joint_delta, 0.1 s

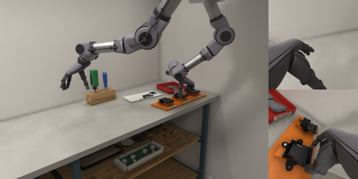R joints -33 0 88 -23 -85 147, 57 -363 848, 0 0 -100, -75 -66 0, 31, tips 15 12 125, 23 74 126, 5 44 73, -11 40 65, -27 38 59. L joints 29 -15 55 160 49 -169, 623 5 996, 0 0 -100, -100 0 0, 96, tips 15 12 123, 26 -105 124, 5 -106 125, -16 -106 122, -40 -102 103. Torso joints 788. Base. Camera 114 1005 1298, 19 -94 -29, -98 -19 -3

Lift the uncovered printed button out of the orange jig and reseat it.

R499500503500498499484t501515498i499486497m500500497r500500497l500500497 B500500500
